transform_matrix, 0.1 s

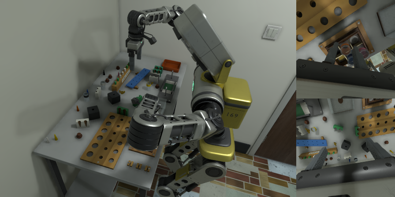R 400 -79 310, -1 0 -100, 4 100 0, 101. L 303 126 77, 13 -16 -98, -74 -67 0, 37. Base. Camera 179 792 833, 13 -76 -64, -97 -22 6
right matrix: -0.999 0.041 -0.011 0.400 0.041 0.999 0.000 -0.079 0.011 0.000 -1.000 0.310; gripper: 0.101
left matrix: 0.655 -0.744 0.134 0.303 -0.727 -0.668 -0.155 0.126 0.205 0.004 -0.979 0.077; gripper: 0.037
base: 0.000 0.000 0.000

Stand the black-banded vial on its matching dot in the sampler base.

right matrix: -0.975 0.214 -0.054 0.421 0.213 0.977 0.013 -0.079 0.055 0.001 -0.998 0.294; gripper: 0.061
left matrix: 0.722 -0.676 0.148 0.316 -0.661 -0.737 -0.142 0.148 0.205 0.004 -0.979 0.104
